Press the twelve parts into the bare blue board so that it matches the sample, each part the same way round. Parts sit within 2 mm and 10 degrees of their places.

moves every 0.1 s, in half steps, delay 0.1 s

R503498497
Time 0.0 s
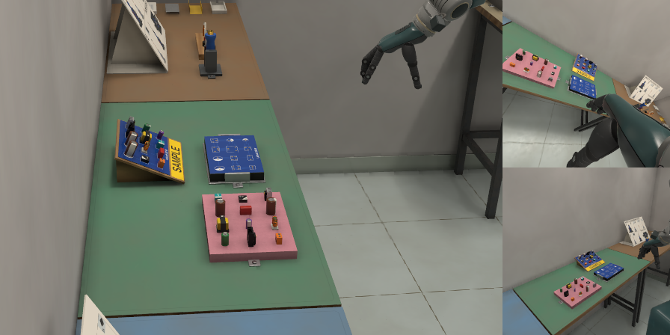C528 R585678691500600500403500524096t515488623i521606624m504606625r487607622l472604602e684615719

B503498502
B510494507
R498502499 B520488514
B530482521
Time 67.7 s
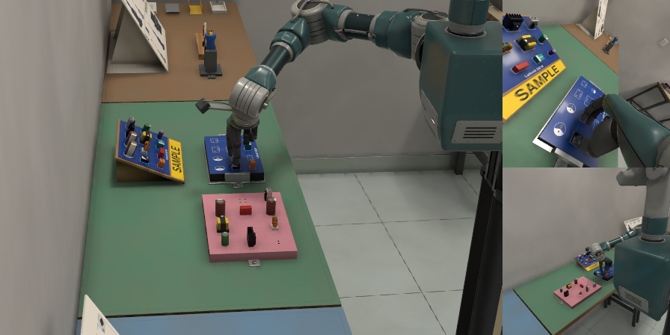C528 R497733702500600500488500599028t516525625i524569625m506568625r490540566l479539560e544659741

R505476475t499500499
R507468454t499504499i500498500m500498500e475476474
R511468421i500496500m500496500e453450447
R515476395t500503500
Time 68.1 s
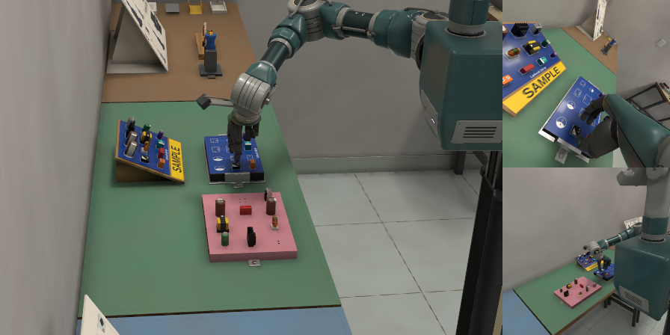C528 R498728695500600500488500599025t515527624i523568625m506567625r490540566l479539560e541656739

R514486381i500501500m500499500
R515496377t500507498i500497499m500497499r500501499l500501499
R516502375t500501500i500499500m500499500r500500501l500501500
R516506375t500507498i500495499m500496499r500500499l500500499
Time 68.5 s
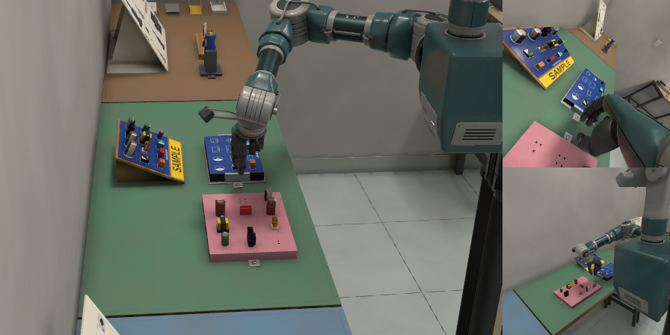C528 R501726672500600500488500599020t515530624i524566625m506565625r490540565l479539559e529653720

R514514389t501513496i499493498m500493497r500500497l500500497
R513520409t500498501i500501501m500500501r500500501l500499500
R509522442t499493503i500503502m500504502l500500501
R504520470t499490503i501504502r500500502
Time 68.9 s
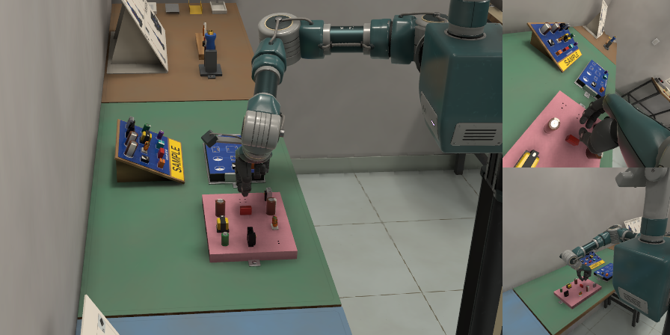C528 R504729647500600500488500599009t516537622i523562625m506560624r490540565l479539558e523658699

R502512488
R503506497
Rt500499500
hold
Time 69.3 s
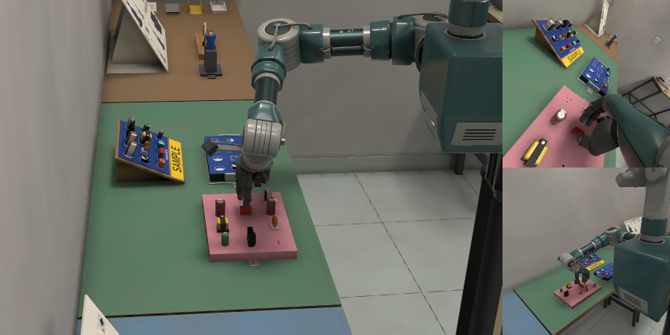C528 R504731645500600500488500599019t515530624i524564626m506564625r490540566l479539559e522660696

R501500498
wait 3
R503502497
R504506495e498490493
R504512495e498488490
R503514497500498500500e498490490
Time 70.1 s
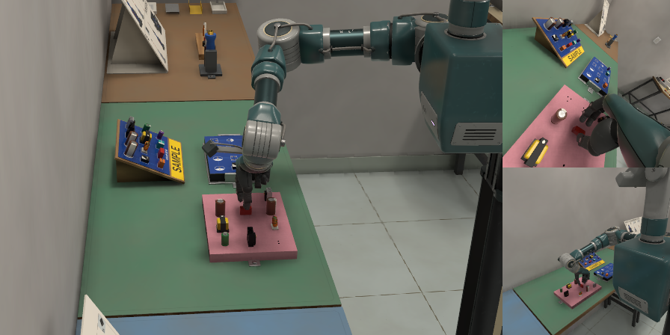C528 R504732645500600500488500599019t515530624i524564626m506564625r490540566l479539559e522660695

R501514498e498490490
R501512498t500503500i500496500m500497500e498490490
R501508498t500505500i500494500m500495500e500498497
Ri500494500m500494500
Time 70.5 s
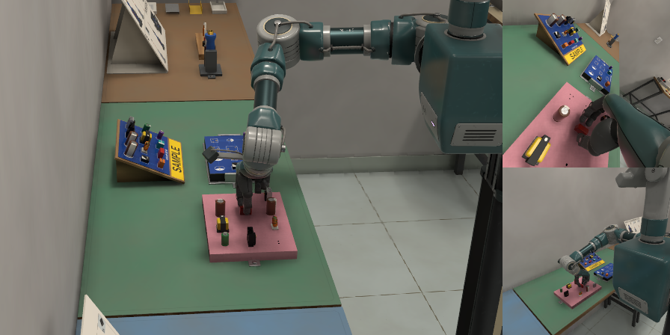C528 R504735644500600500487500599019t515530624i524564626m506564626r490540566l479539559e522657693

Rt500505500i500493500m500494500
Rt500504500i500493500m500494500
Rt500501499i499498499m500499499
Rt501509497i498496498m500496498r500500499l500500499
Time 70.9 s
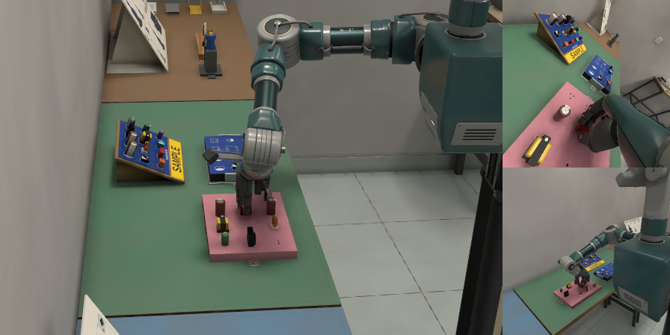C528 R504736644500600500487500599008t515534625i524557626m506558626r490540566l479539559e522658693

Rt502518494i498492496m500493496r500500497l501500497
Rt503522491i498489495m499491495
Rt503521492m499491495r500500497
R503496497t503521492i497489496m499490495r500500497l501500498e500494497
